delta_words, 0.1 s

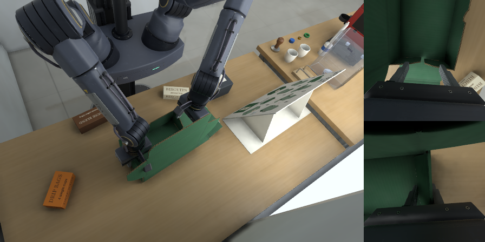R -61 792 284, -4 100 -4, -80 -5 -59, 30. L 123 735 425, -11 99 -7, -61 -1 80, 75. Base. Camera 817, 13 85 50, 99 -15 0

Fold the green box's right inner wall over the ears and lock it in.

R left 5 up 6 near 3 tipaway 2 tipright 2 close 29 L down 9 away 3 tipaway 0 open 1 B500500500
